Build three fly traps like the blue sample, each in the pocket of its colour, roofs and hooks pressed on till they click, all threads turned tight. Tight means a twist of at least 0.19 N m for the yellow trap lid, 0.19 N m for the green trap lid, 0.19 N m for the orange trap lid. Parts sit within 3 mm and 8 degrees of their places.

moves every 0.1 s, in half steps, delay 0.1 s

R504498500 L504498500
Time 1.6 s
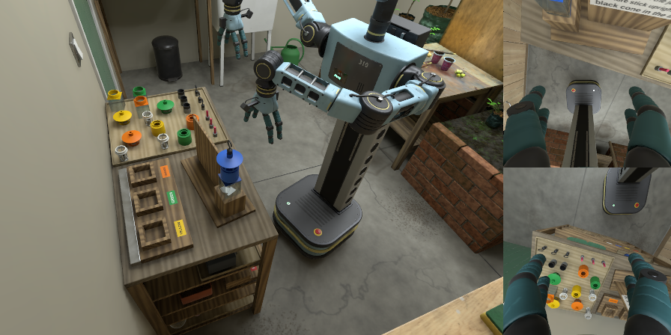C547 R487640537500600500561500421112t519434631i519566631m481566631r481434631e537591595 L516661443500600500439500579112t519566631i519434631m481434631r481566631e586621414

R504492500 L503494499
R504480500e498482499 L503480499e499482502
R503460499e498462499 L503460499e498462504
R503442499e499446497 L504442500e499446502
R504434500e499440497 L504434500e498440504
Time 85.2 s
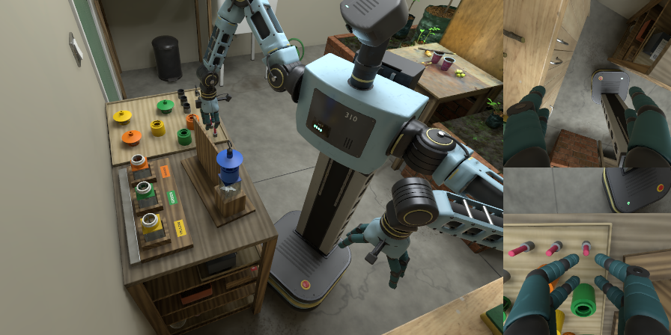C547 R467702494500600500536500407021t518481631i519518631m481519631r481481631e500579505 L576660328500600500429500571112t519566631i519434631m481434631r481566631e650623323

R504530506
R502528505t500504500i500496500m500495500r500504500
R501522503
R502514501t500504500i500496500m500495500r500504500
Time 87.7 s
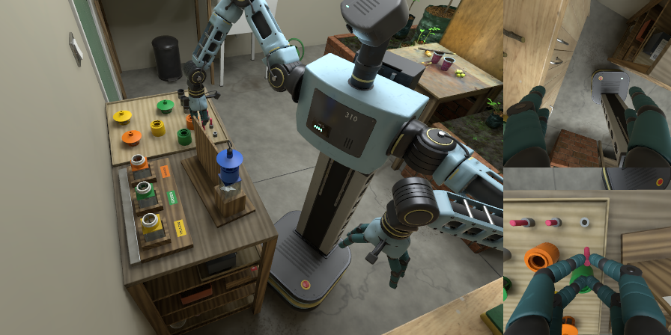C547 R454695488500600500536500407003t518491630i519510630m481505631r481493631e499580506 L576660328500600500429500571112t519566631i519434631m481434631r481566631e650623323

R388450410
R392452406
R396452401
R402454397
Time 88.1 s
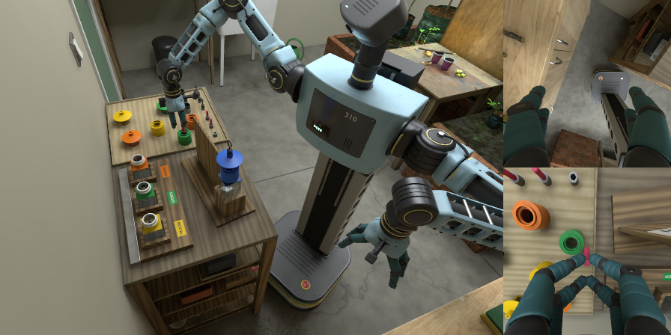C547 R436688474501600500536500407003t518491630i519510630m481505631r481493631e491585503 L576660328500600500429500571112t519566631i519434631m481434631r481566631e650623323

R406454392
R410454387
R417456381
R423458377
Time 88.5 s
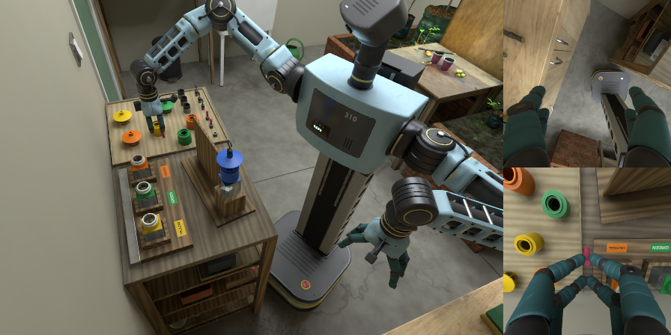C547 R421681458501600501536500407003t518491630i519510630m481505631r481493631e481591494 L576660328500600500429500571112t519566631i519434631m481434631r481566631e650623323

R433466375
R444474379
R458488398
R470498421
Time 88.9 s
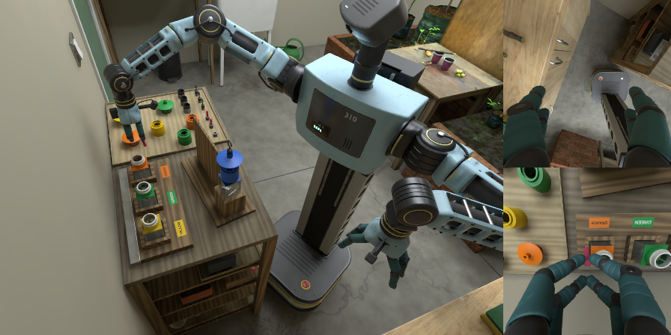C547 R410675439501600500536500407003t518491630i519510630m481505631r481493631e473594478 L576660328500600500429500571112t519566631i519434631m481434631r481566631e650623323

R483506447
R490512468
R496514483t500505498i500491496m500488494r500512495
R499516493t500502500i500495498m500492497r500508497
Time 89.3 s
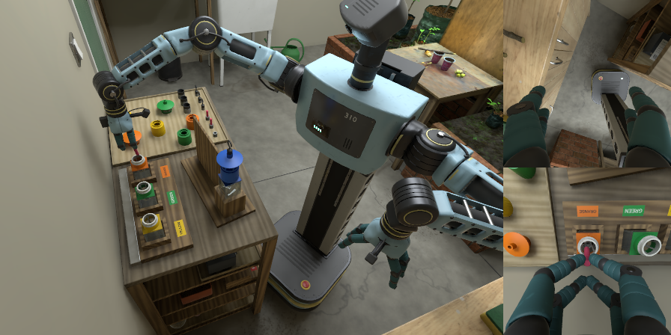C547 R406676431501600500536500407003t518491630i519510630m481505631r481493631e470598468 L576660328500600500429500571112t519566631i519434631m481434631r481566631e650623323

Ri500496498m500494497r500506497
hold
Rm500493497
hold
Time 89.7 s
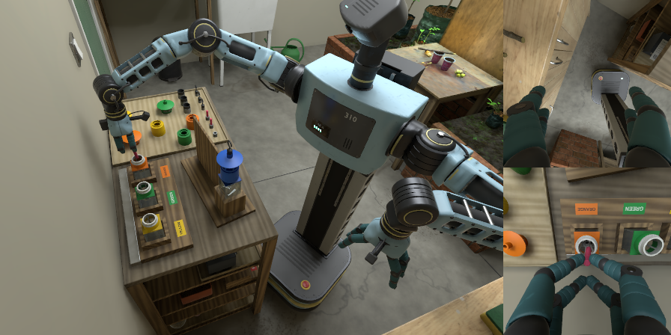C547 R406678430500600500536500407005t518490631i519511630m481505631r481493631e470599467 L576660328500600500429500571112t519566631i519434631m481434631r481566631e650623323

hold
R505510504
R508522506
R508534508
R507540505
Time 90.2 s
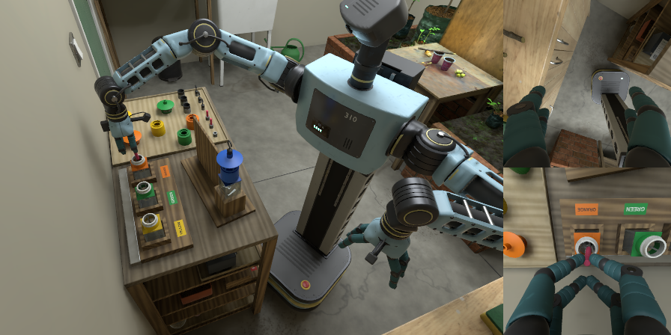C547 R406680430500600500536500407005t518490631i519511630m481505631r481493631e469599467 L576660328500600500429500571112t519566631i519434631m481434631r481566631e650623323

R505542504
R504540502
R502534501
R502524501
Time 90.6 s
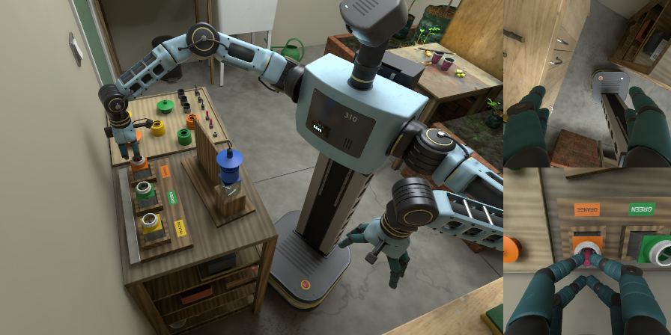C547 R407686431500600500536500407005t518490631i519511630m481505631r481493631e469602467 L576660328500600500429500571112t519566631i519434631m481434631r481566631e650623323

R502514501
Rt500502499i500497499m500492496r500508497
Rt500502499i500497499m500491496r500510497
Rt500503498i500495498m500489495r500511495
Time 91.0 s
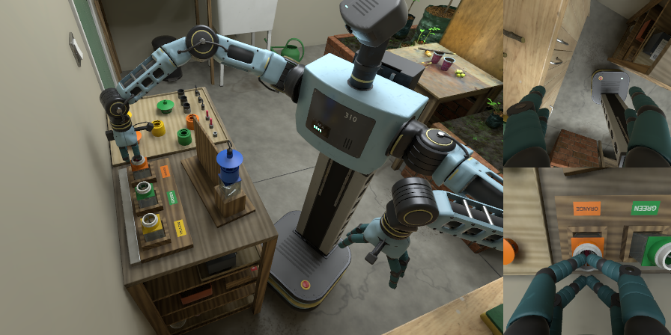C547 R407689431500600500536500407000t518492630i519507629m481505631r481493631e468603466 L576660328500600500429500571112t519566631i519434631m481434631r481566631e650623323

Rt500504498i500494498m500488494r500513494
Rt500505498i500493497m500487493r500514493
Rt500504499i500494498m500487494r500513494
Rt500500499i500499499m500494496r500507496
Rt500495501i500506502m500505499r500496499
Rt500492502i500509503m500510500r500491500
Ri500508502m500510500
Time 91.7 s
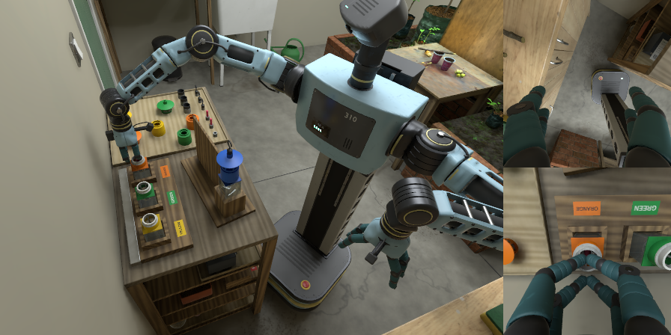C547 R407689431500600500536500407000t518492629i519507629m481506631r481493631e468603466 L576660328500600500429500571112t519566631i519434631m481434631r481566631e650623323

Rt500496501
Rt500496501i500505501m500503500
hold
R501494503t500496501i500505501
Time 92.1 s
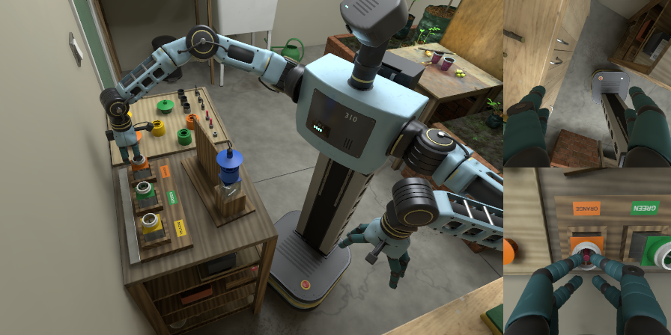C547 R407689431500600500536500407009t518487631i519512630m481515631r481485631e468603466 L576660328500600500429500571112t519566631i519434631m481434631r481566631e650623323

R501476503t500496501
R506460507t500491500i500510501m500504500r500496500
R519454523500496500500t500494500i500507501
R533458546500494500500t500498500i500503500m500503500r500497500
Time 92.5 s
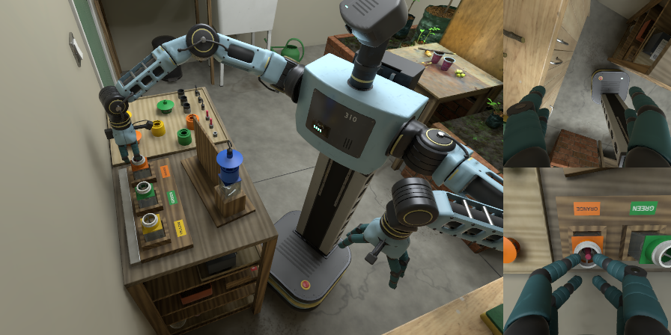C547 R407686431500600500536500407018t518483631i519517631m481516631r481484631e469602467 L576660328500600500429500571112t519566631i519434631m481434631r481566631e650623323

R551466575500492500500i500499500
R564476596500490500500
R575484611501488498500
R580490615501488498500
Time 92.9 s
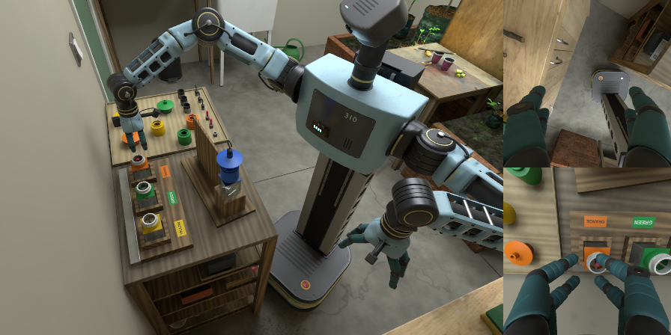C547 R413681440499600499539500408023t518480631i519520631m481519631r481481631e473594478 L576660328500600500429500571112t519566631i519434631m481434631r481566631e650623323

R581494613501486498500
R578498604501488498500
R566498586502488496500
R552500567
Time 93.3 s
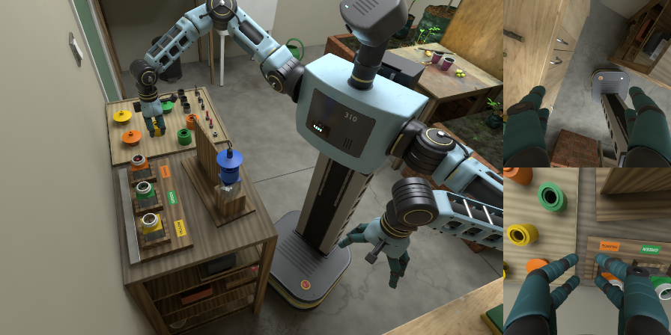C547 R424679457499600499546500411022t518481631i519519631m481519631r481481631e482589496 L576660328500600500429500571112t519566631i519434631m481434631r481566631e650623323

R533498542503494497500
hold
hold
hold
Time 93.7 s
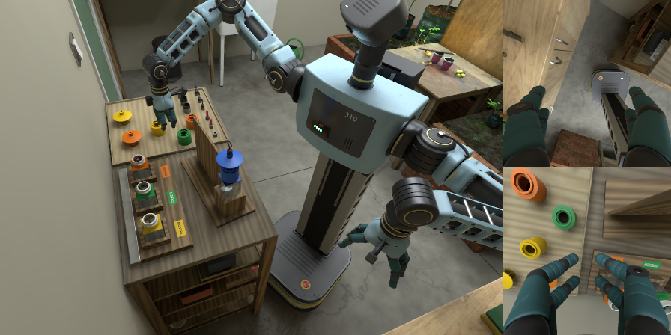C547 R431679465500600499549500413022t518481631i519519631m481519631r481481631e488587501 L576660328500600500429500571112t519566631i519434631m481434631r481566631e650623323

R503500503500500500500
hold
hold
R502498501
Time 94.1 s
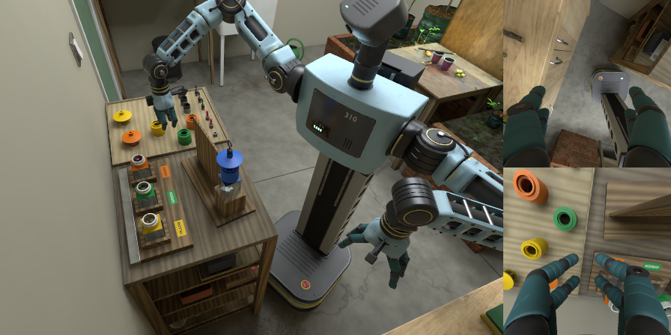C547 R431679466500600500549500413022t518481631i519519631m481519631r481481631e488587501 L576660328500600500429500571112t519566631i519434631m481434631r481566631e650623323

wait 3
R502498501
hold
hold
R502498501 B500500502
B501502514
B503506532
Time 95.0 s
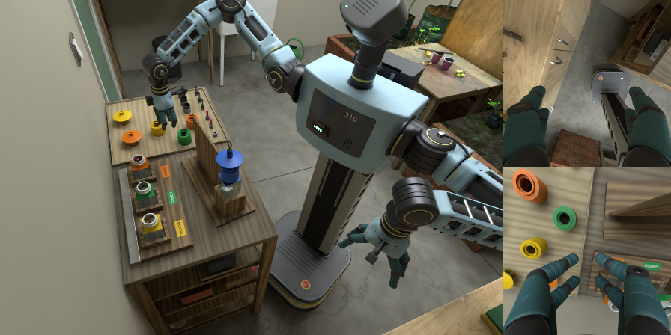C547 R431679465500600500550500413022t518481631i519519631m481519631r481481631e488587501 L577660328500600500429500570112t519566631i519434631m481434631r481566631e650623323

B504509548
B505510555
B505509554
B504507543
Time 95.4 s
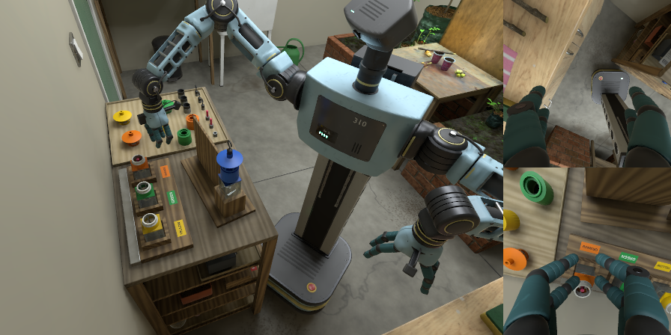C547 R430679438500600500561500421022t518481631i519519631m481519631r481481631e482587485 L594660323500600500420500560112t519566631i519434631m481434631r481566631e665623329

B502504525
hold
R498500506
hold
